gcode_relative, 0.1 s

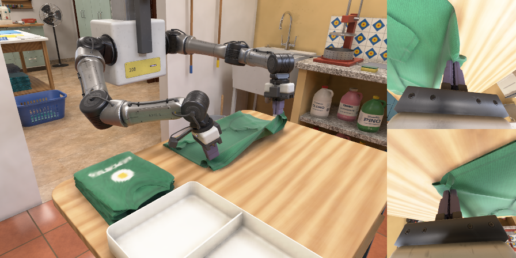R 680 -212 42, 17 29 -94, -92 38 -5, 2. L 727 122 107, 15 -11 -98, 99 2 15, 2. Base. Camera 1153 -830 482, -61 68 -42, 74 67 1

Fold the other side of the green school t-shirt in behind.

T1 G91 G1 X2.4 Y0.4 Z-1.1 A-1.3 B1.1 C-1.3 S0.0
T2 G91 G1 X0.0 Y0.0 Z0.0 A0.0 B0.0 C0.0 S0.0
